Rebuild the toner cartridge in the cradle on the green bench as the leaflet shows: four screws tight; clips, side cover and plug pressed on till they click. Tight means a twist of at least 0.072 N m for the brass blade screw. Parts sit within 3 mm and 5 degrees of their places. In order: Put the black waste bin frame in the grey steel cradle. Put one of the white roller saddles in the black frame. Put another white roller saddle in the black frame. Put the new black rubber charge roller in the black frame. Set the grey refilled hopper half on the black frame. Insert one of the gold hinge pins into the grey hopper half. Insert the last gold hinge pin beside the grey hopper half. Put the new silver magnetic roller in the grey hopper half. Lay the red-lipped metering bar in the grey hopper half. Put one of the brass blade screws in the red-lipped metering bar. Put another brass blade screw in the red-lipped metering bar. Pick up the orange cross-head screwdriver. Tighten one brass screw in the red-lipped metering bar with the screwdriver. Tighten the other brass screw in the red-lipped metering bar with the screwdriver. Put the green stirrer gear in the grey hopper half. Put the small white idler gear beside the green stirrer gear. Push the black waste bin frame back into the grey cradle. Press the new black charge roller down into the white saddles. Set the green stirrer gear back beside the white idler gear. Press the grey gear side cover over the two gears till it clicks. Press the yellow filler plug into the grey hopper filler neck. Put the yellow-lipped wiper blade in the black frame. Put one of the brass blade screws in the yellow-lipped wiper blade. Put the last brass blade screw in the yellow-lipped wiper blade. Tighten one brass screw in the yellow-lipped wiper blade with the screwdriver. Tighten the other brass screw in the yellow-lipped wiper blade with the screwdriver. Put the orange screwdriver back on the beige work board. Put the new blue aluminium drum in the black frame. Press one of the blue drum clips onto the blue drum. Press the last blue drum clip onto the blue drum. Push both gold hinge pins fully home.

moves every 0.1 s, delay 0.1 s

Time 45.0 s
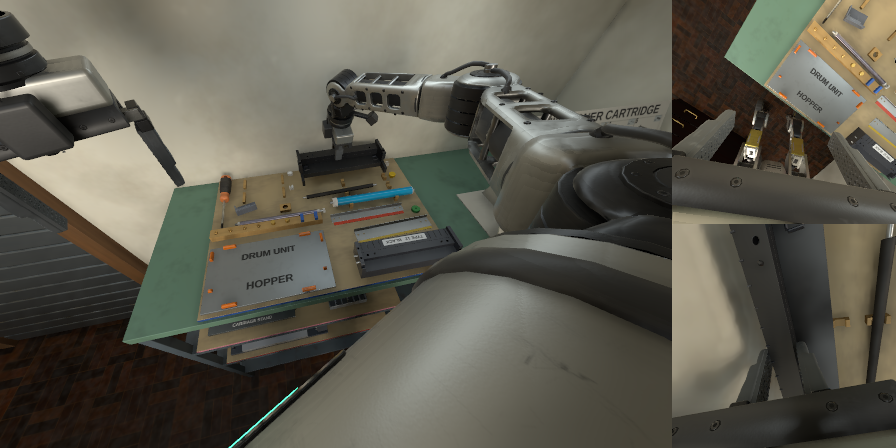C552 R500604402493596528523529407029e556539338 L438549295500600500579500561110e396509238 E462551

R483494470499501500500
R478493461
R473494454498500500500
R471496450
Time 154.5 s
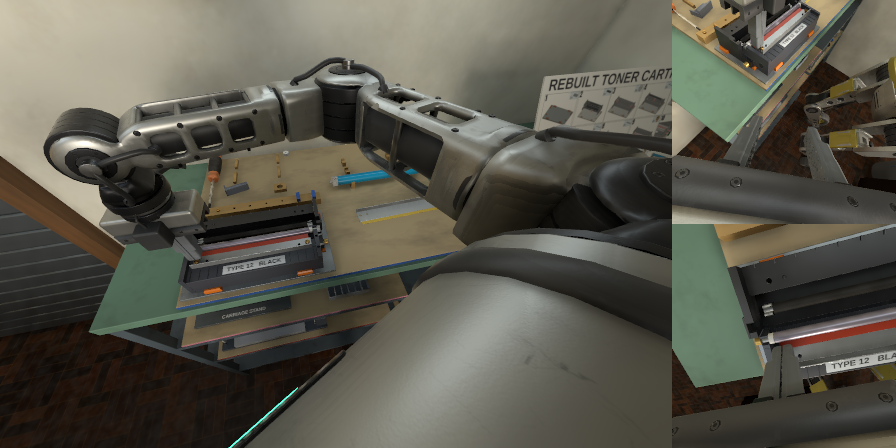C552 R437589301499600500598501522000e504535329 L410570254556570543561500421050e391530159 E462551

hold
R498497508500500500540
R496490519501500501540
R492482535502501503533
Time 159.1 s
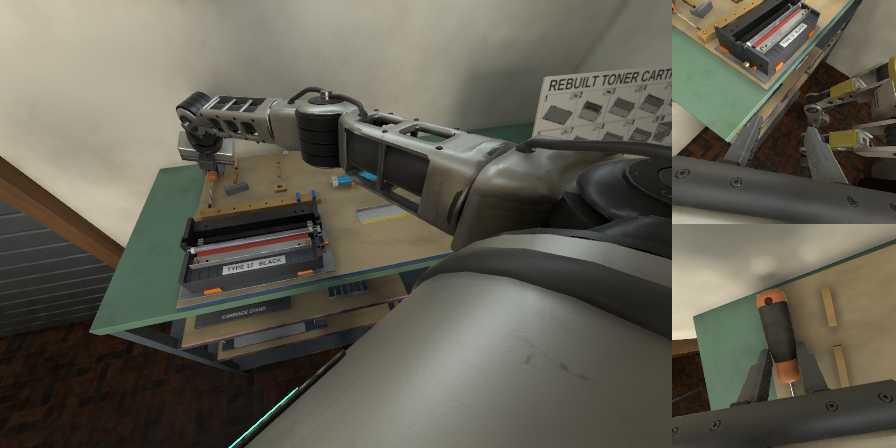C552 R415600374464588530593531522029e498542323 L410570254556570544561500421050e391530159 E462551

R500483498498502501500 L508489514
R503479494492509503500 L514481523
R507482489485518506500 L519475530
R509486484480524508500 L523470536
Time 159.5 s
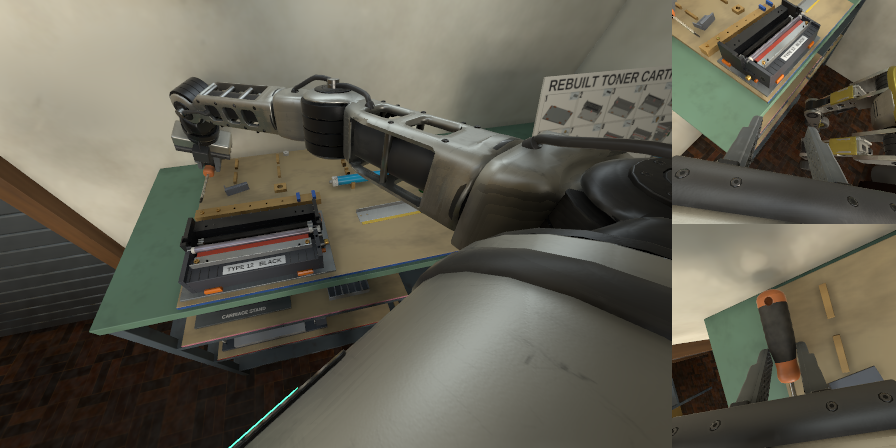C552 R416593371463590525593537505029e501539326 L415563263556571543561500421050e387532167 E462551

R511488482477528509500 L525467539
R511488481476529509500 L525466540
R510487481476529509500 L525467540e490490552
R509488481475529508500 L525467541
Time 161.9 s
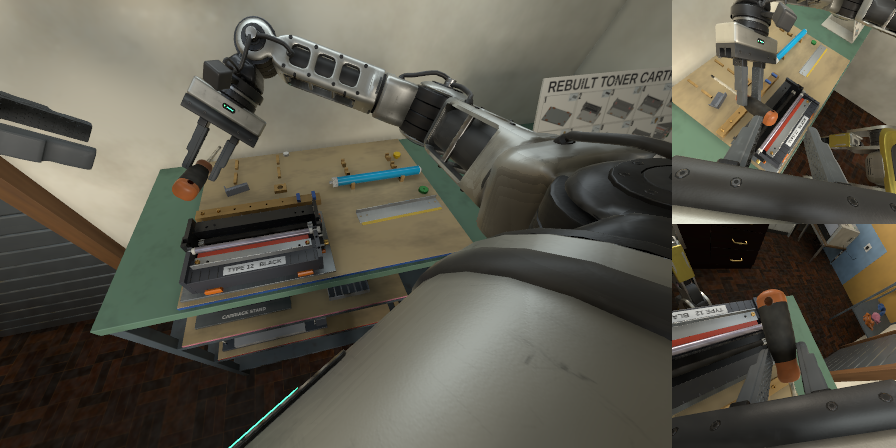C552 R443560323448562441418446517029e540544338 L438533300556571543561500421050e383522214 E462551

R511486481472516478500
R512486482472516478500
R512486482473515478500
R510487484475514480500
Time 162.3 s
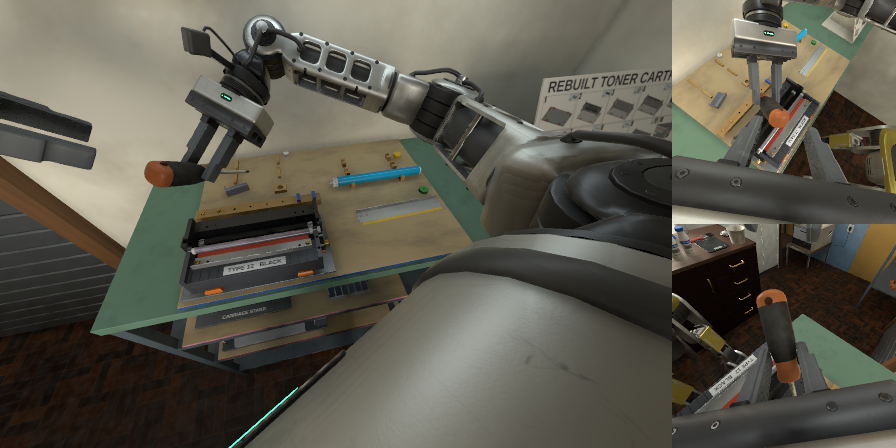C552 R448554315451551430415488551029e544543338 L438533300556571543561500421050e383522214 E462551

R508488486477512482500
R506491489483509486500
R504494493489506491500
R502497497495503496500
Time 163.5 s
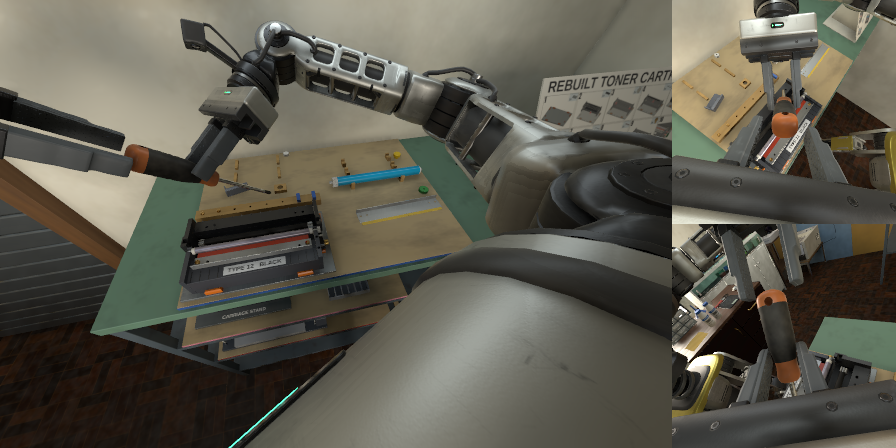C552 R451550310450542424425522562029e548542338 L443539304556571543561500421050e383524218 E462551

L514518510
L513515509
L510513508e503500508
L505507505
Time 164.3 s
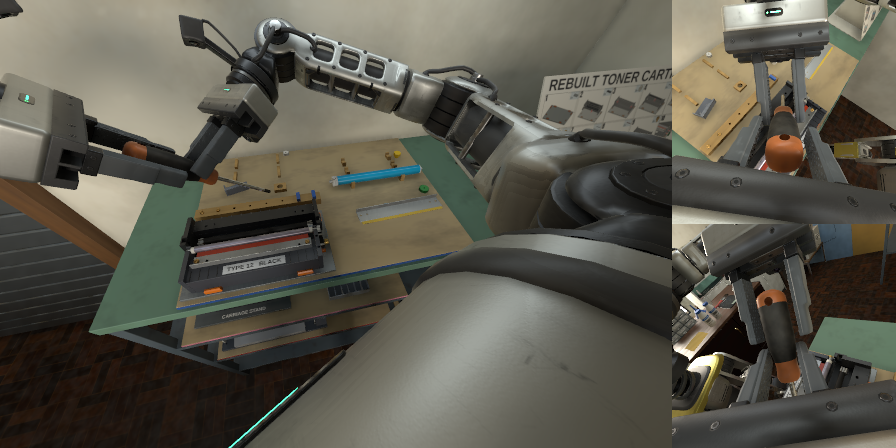C552 R451549310450542424425522562029e548542338 L449546308556571543561500421050e385524223 E462551

L500500500500500500460
L500500500500500500460
L500500500500500500467
hold
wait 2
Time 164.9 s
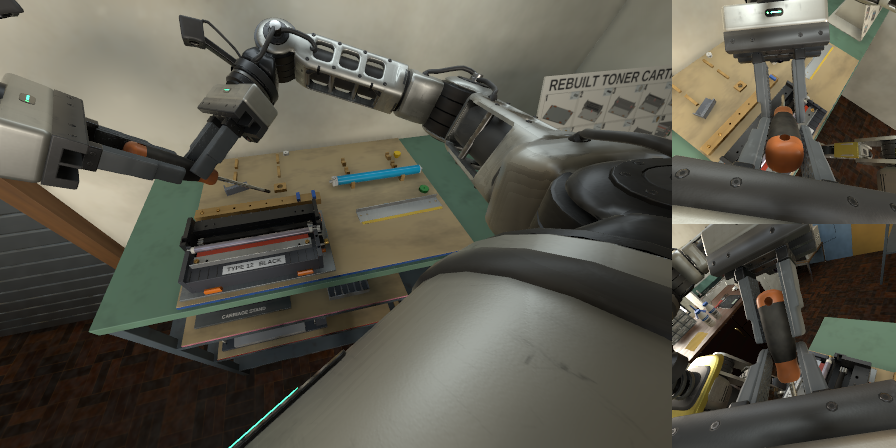C552 R451549310450542424425522562029e548542338 L449546308556571543561500421033e385524223 E462551

R500500500500500500516
hold
hold
hold
R503498504
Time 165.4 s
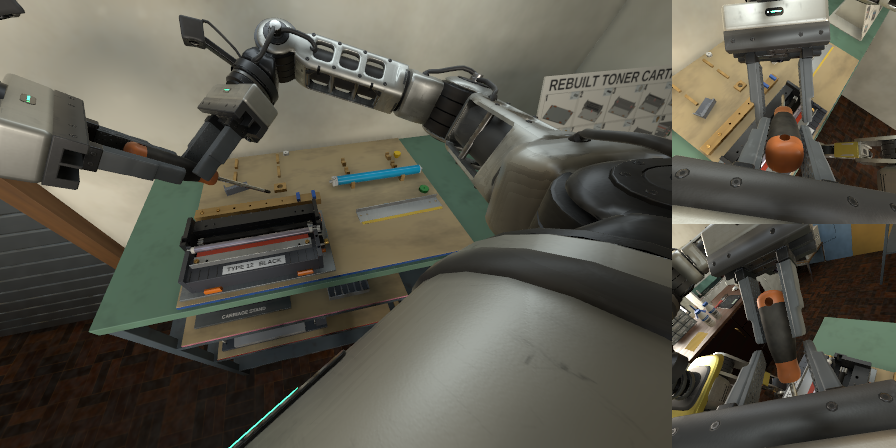C552 R451549310450542424425522562045e548542338 L449546308556571543561500421033e385524223 E462551

R507495510
R512491517
R518488522
R527486523
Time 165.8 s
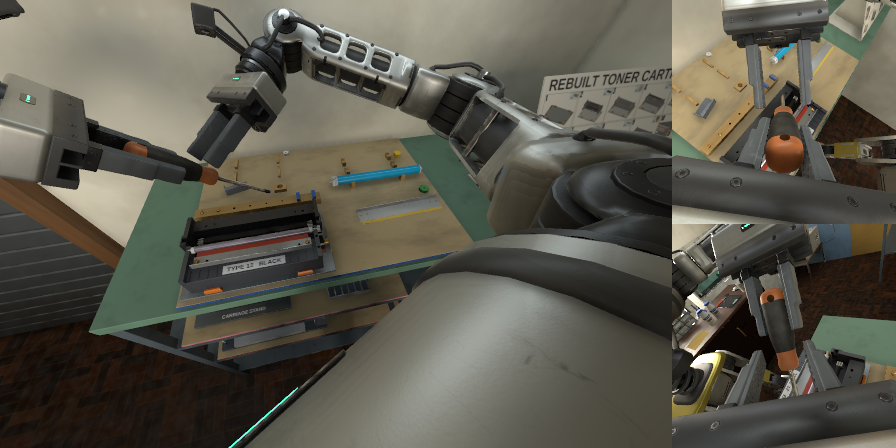C552 R456545316450542425425522562045e551540338 L449546308556571543561500421033e385524223 E462551

R537485521
R543485517
R543487512
R536490509
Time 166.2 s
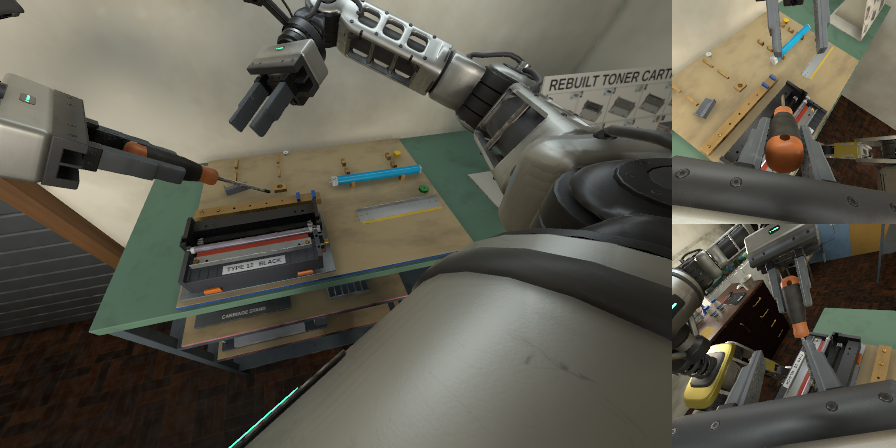C552 R473539324449542425425522562045e564537336 L449546308556571543561500421033e385524223 E462551

R526493506
R515496503
R506499501
hold
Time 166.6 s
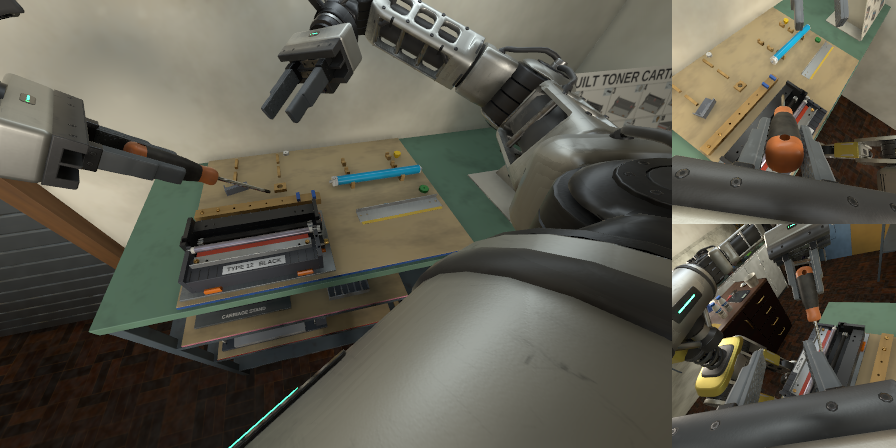C552 R481537325450542425425522562045e569536335 L449546308556571543561500421033e385524223 E462551

hold
R502502502504497503500 L498500498499503504500
R506505504509493506500 L495501495497506510500
R510508507515488511500 L492501492494509518500
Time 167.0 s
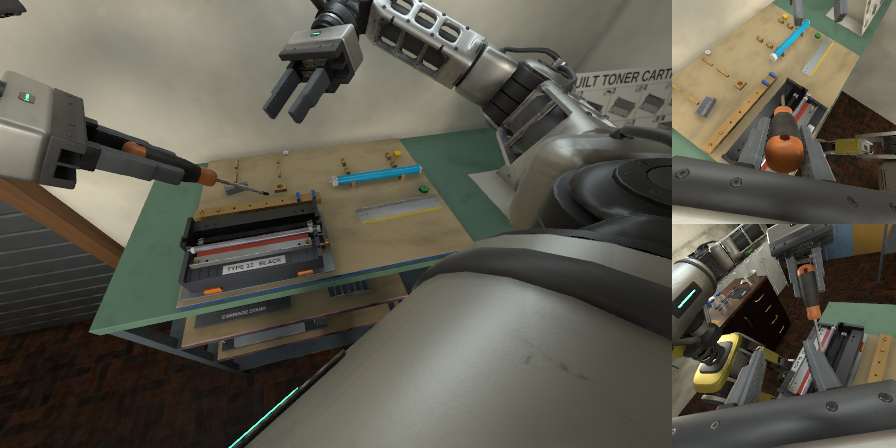C552 R482538326452545425421515560045e569536335 L448546307553575539557502418033e386523224 E462551

R512510509520485515500 L488501490492512524500
R514512512524482517500 L485501487489517529500
R516514513526480518500 L483501485486520532500
R517514513526478519500 L484499486486519529500
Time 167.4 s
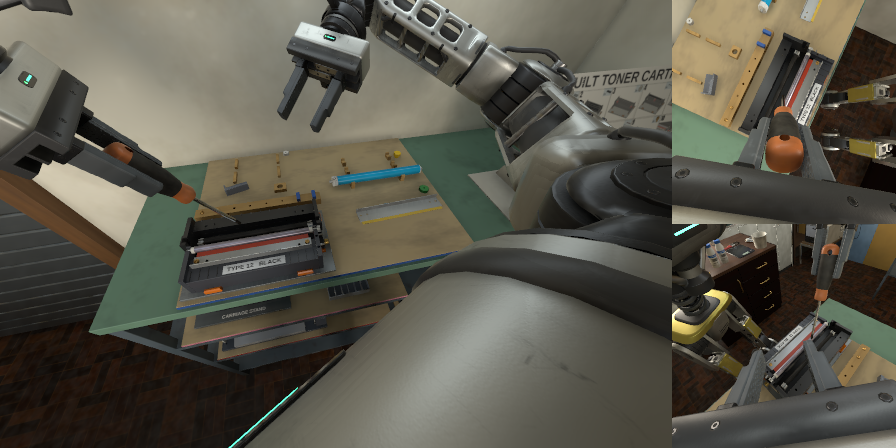C552 R488543331458558430410477536045e569537335 L442547302524596516534507406033e392511233 E462551

R517514513526477519500 L486499488488516524500
R516513514525476517500 L490504492491511516500
R516513514524474516500 L495509496495506508500
R516514514523473515500 L498508499498503503500
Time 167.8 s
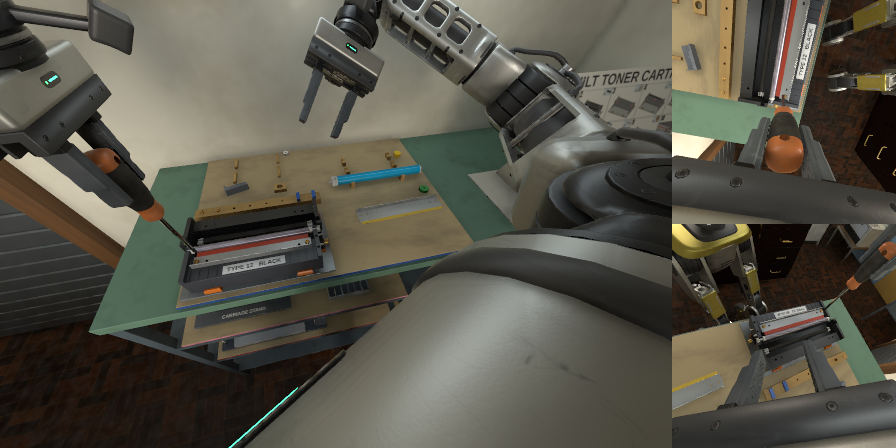C552 R495549337464572440415449489045e571537334 L438548298501600501516501401033e398505239 E462551

R517514513523472514500
R517513513523471513500
R517513514522470512500
R517513514521468510500
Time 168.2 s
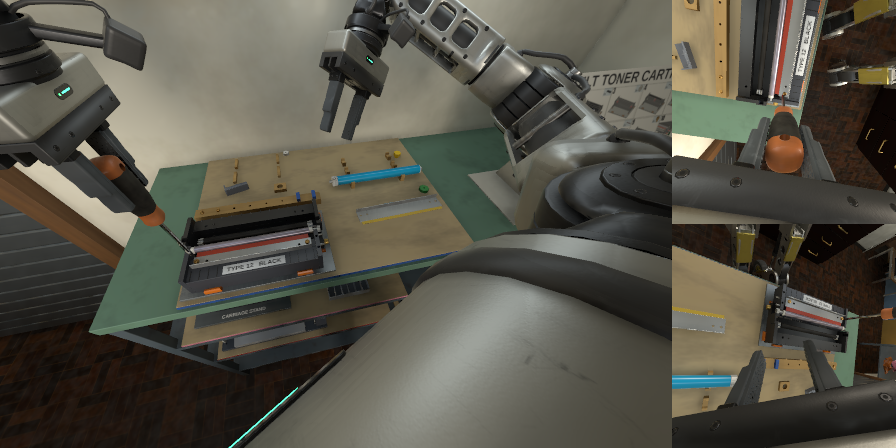C552 R502555343472583453441446440045e573538333 L438549298500600500515500401033e398506239 E462551

R517513514520467509500e507497497
R517512514518466508500e510491496
R517512514518466507500
R516512514517466506500
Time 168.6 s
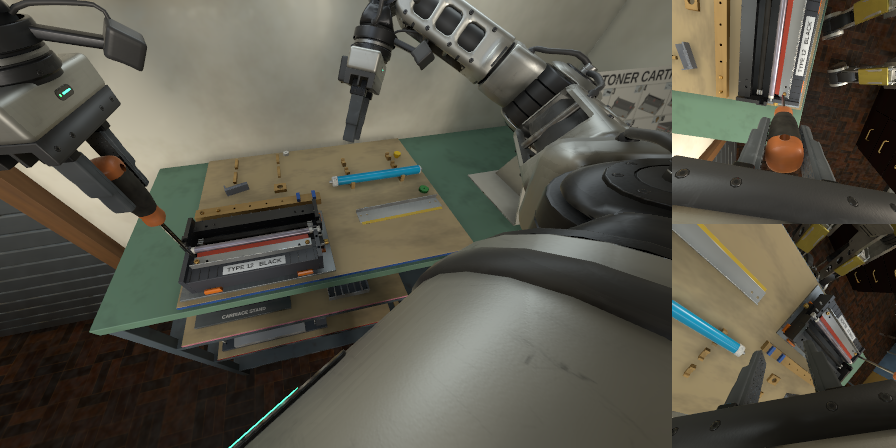C552 R510561349481592466486463408045e577536331 L438550298500600500515500401033e398506239 E462551

R516513515516465505500
R517512515516464503500
R517512514515463501500
R518512514514463499500
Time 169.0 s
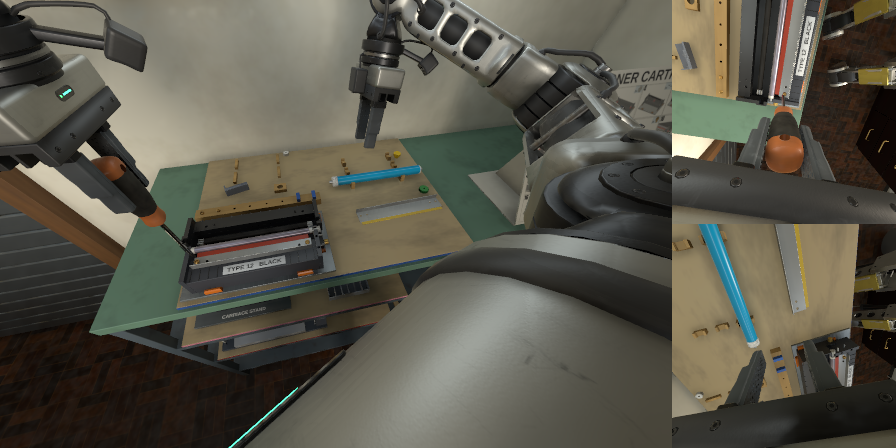C552 R517566355491598481537486408045e580536330 L438550298500600500515500401033e398506239 E462551

R517512514512464498500
R515510513511467498500
R513509512510470499500
R510507509508477499500
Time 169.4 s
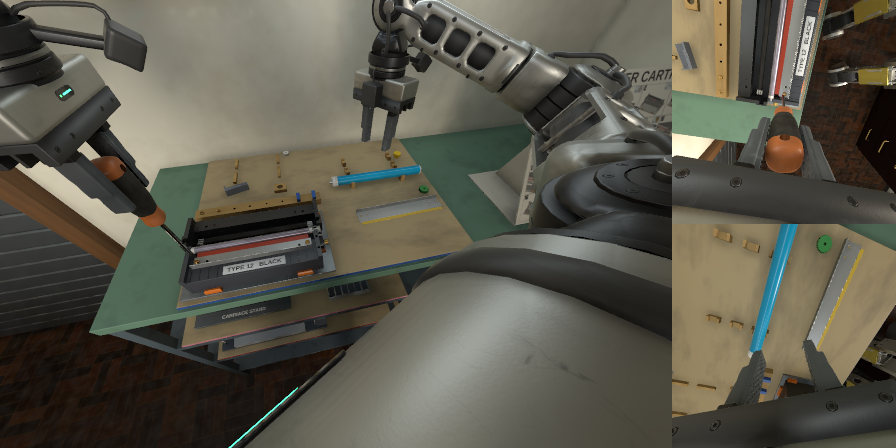C552 R523571361499600496576498436045e583536328 L438550298500600500515500401033e398506239 E462551

R507504506505485499500
hold
hold
R500500500500500500500
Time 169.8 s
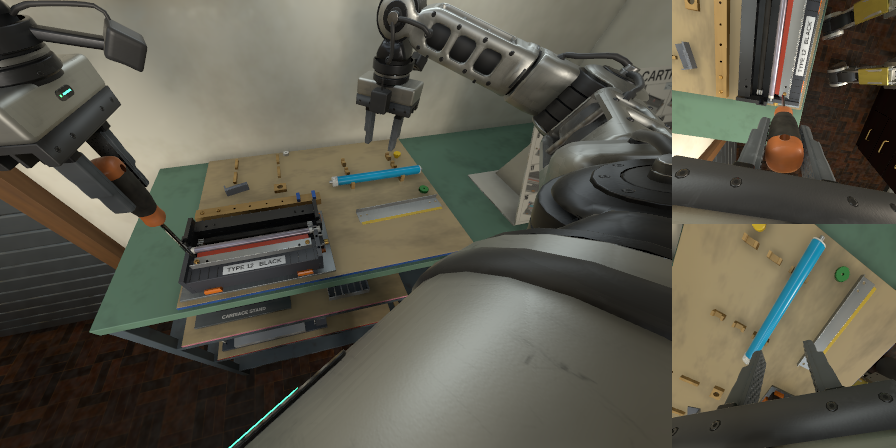C552 R525572362500600500584500447045e585536327 L438550298500600500515500401033e398506239 E462551

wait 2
L501503500499499500500
L501507500
L501509500
L500508500499504500500
L500507500499524500500
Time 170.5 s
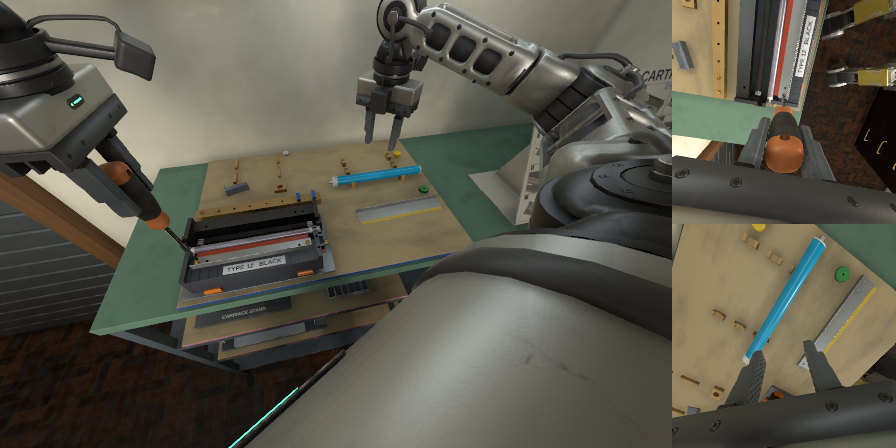C552 R525572362500600500584500446045e585536327 L438552298500600500516500401033e398507240 E462551

L499507499499547500500
L499507499499558500500
L499507499499560500500
L499507500499560500500
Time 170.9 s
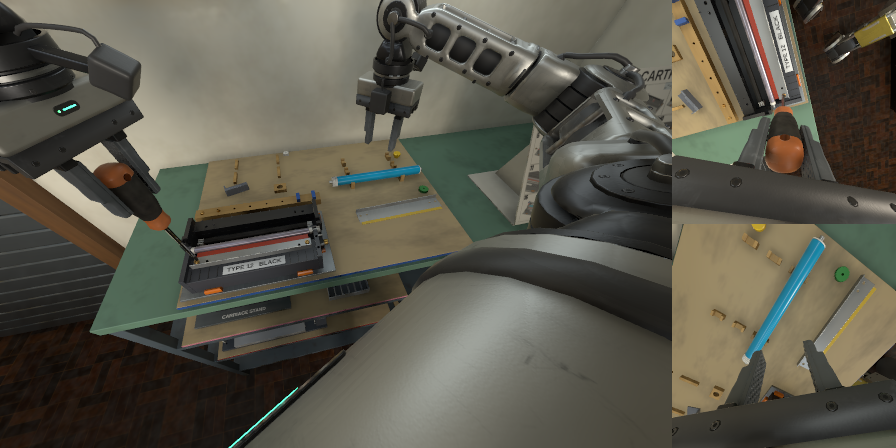C552 R525572362500600500584500446045e585536327 L438552298500600500451500413033e397510241 E462551

L499507500499561500500
L499507500500561500500
L499507499500560500500e499499498
L499507500500560500500e499497497
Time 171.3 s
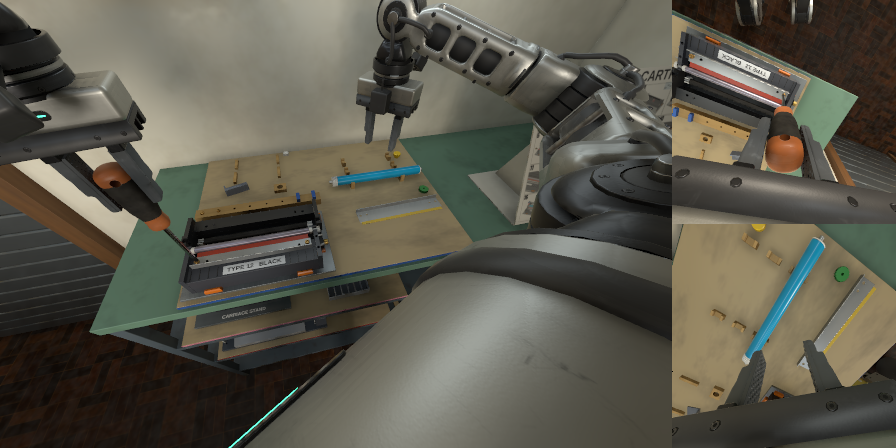C552 R525572362500600500584500446045e585536327 L438552298499600500402499482033e397512241 E462551

L499507500500561500500
L499507500500561500500
L499507500500560500500e498503499
L499507501500560500500e499499498
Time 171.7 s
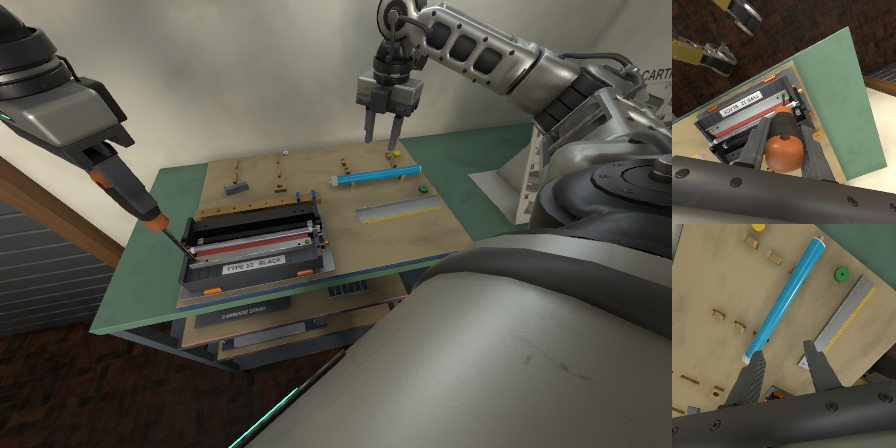C552 R525571362500600500584500446045e585535327 L438551298499600501424499565033e397512241 E462551

L499507501500561500500e499503500
L499507501500561500500e498507500
L499507501500560500500
L500507501500560500500e499502499
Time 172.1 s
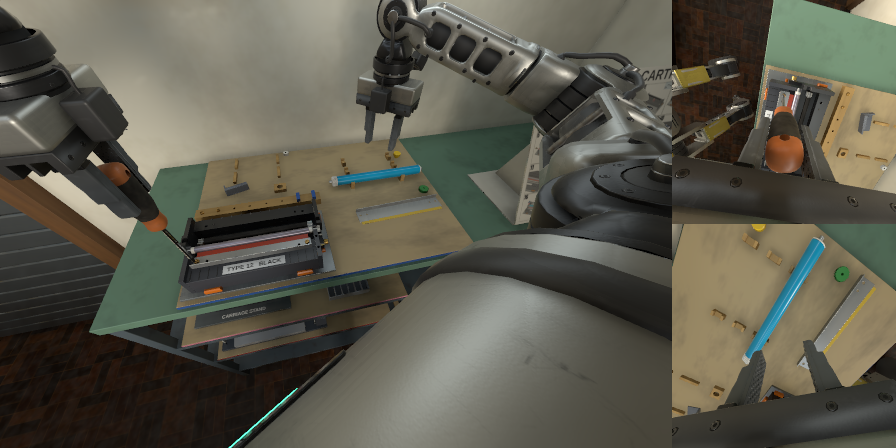C552 R525571362500600500584500446045e585536327 L438551298500600501501499600033e396513241 E462551

L500507501500561500500e499501499
L500507501500561499500e499506501
L500507501500560499500e498509501
L500507501499560499500e499501499
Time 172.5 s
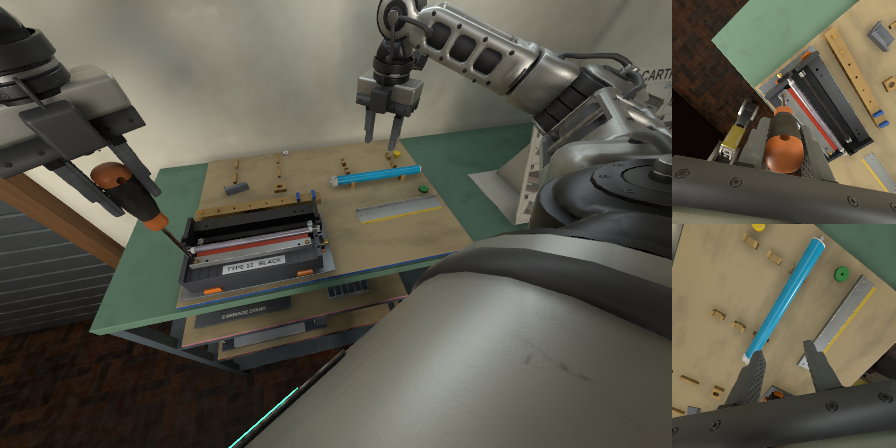C552 R525571362500600500584500446045e585535327 L438551298500600501578499563033e396513241 E462551

L500507501499557499500e500498499
L500507500500536499500
L500507500500514500500
hold
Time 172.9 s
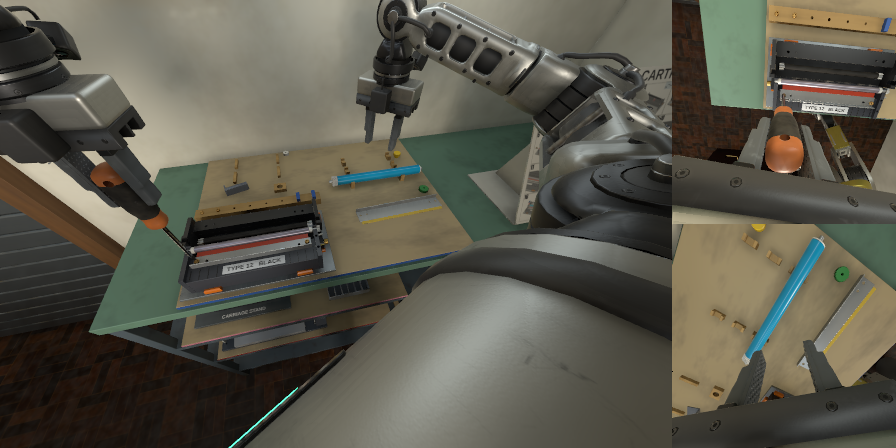C552 R525571362500600500584500446045e585536327 L438551298500600501600500504033e396512241 E462551

hold
L500500500499494499500
L500494500500489499500
L500493500500492500500
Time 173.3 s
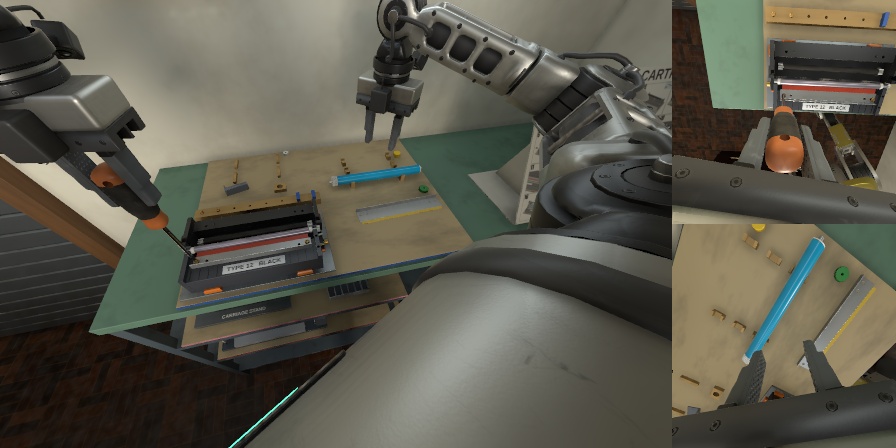C552 R525571362500600500584500446045e585536327 L438551298501600500600499508033e397511240 E462551

L500495500500497500500
hold
hold
L500500500500476500500
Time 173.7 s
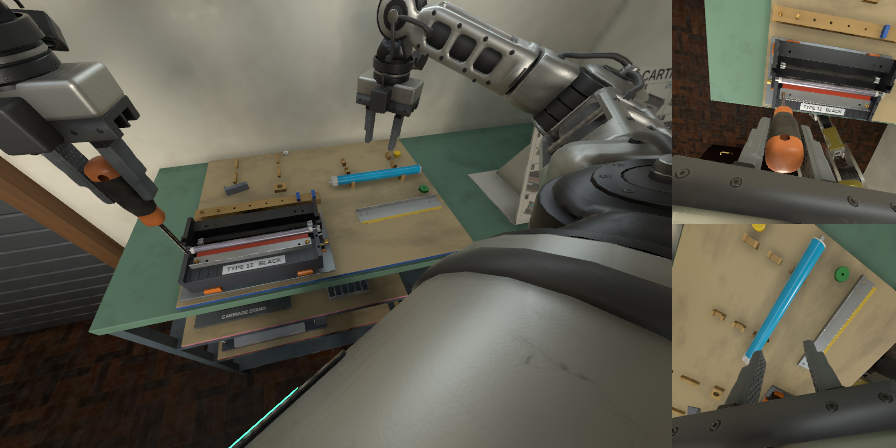C552 R525571362500600500584500446045e585535327 L438549298501600500599499513033e397510240 E462551

L500500500500452500500
L500500500500442500500
L500500499500442500500e501489496
L500500499500442500500
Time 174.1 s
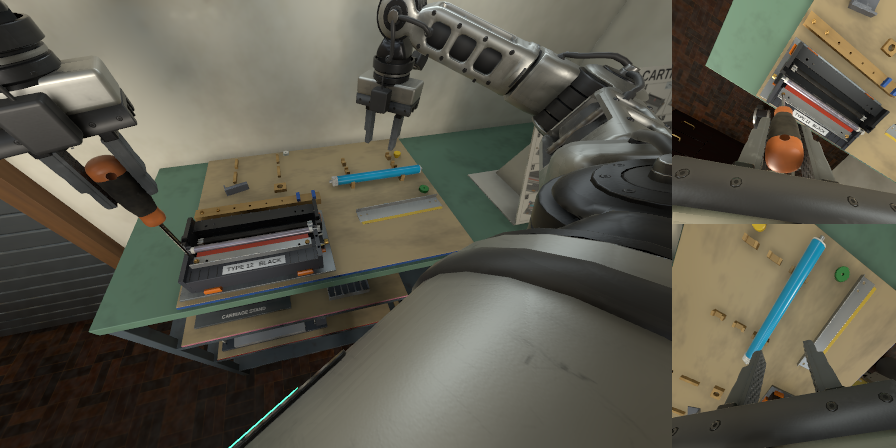C552 R525571362500600500584500446045e585536327 L438550298501600500570499572033e397507239 E462551

L500500500500442500500
L500500500500442500500
L500500500500442500500
L500500500500442500500e504487497
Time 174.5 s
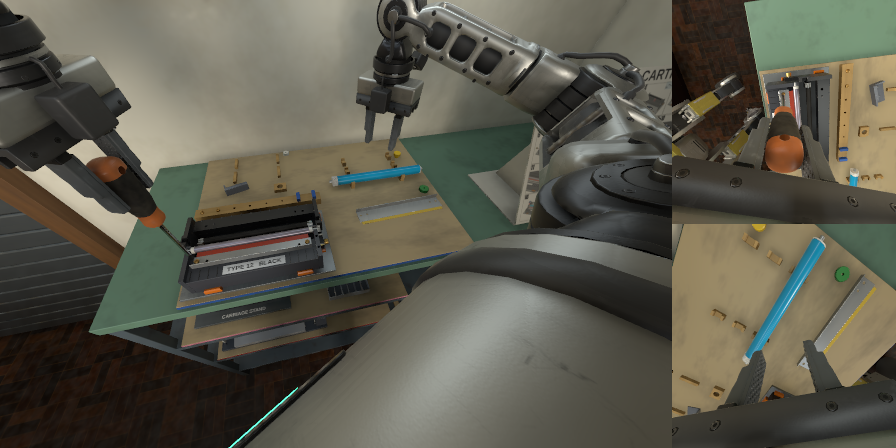C552 R525571362500600500584500446045e585536327 L438550298500600501492499600033e398504238 E462551

L500500500500442500500
L500499500500442501500
L500499500500441500500
L500500500500441500500
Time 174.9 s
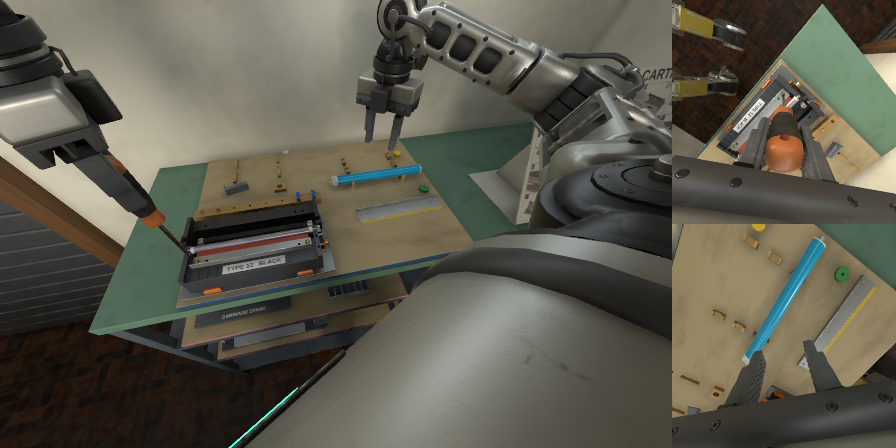C552 R525571362500600500584500446045e585536327 L438549298499600500419499559033e400499237 E462551

L500500500500442500500
L501500500500442501500e506486497
L501499500500442500500
L500499500500442500500
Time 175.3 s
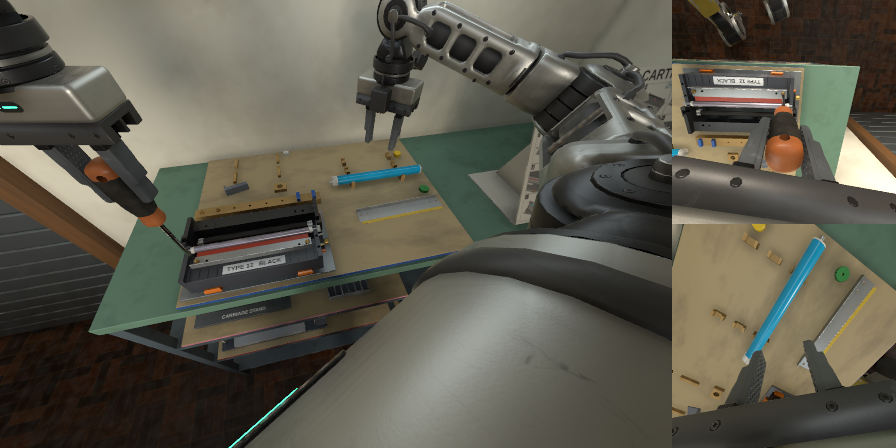C552 R525571362500600500584500446045e585536327 L438550298499600499403499477033e402494236 E462551

L499500500500441500500
L500500500500441500500e509485497
L501500500500442500500
L500499500500442501500
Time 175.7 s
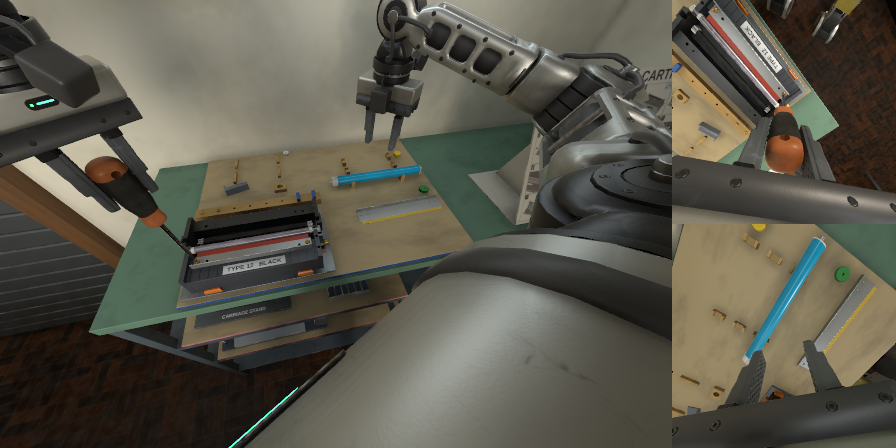C552 R525571362500600500584500446045e585536327 L438550298500600499455499411033e405488235 E462551

L500500500500446501500
L500500500500466500500
L500500500500487500500
hold
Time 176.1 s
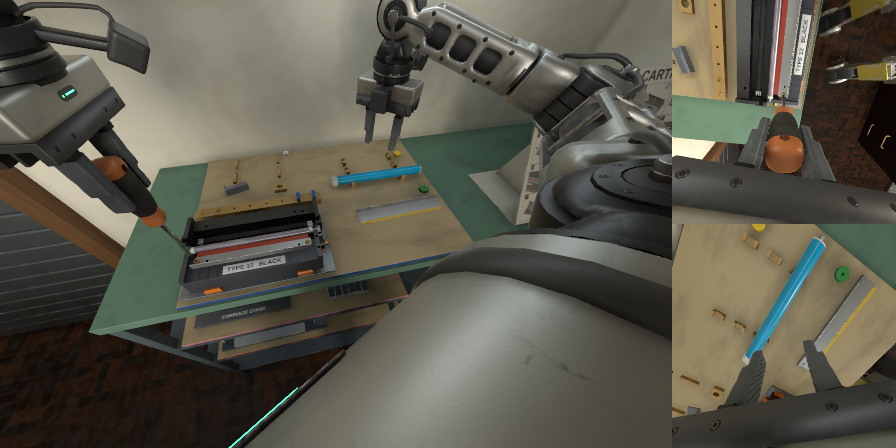C552 R525571362500600500584500446045e585536327 L438550298500600499515499401033e408485234 E462551

hold
L500503500500500499500
L500506500
L500507500
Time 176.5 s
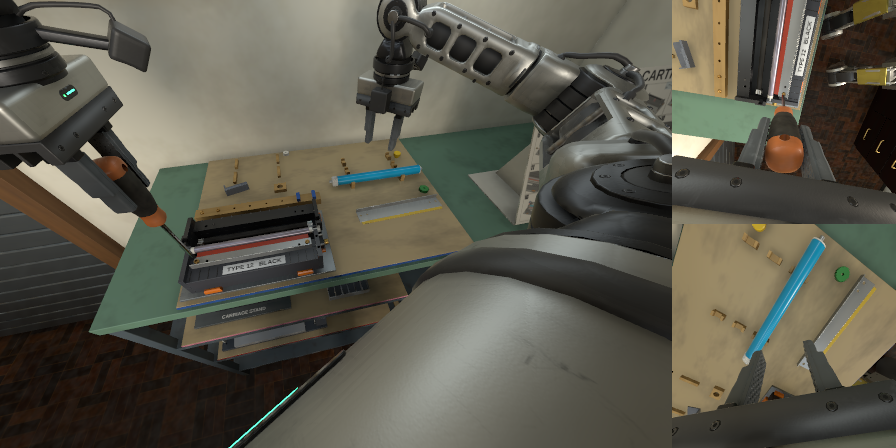C552 R525571362500600500584500446045e585536327 L438551298501600499516499401033e407485234 E462551

L500505500500504500500
L500504500500524500500
L500504500500545500500
L500504499500556500500
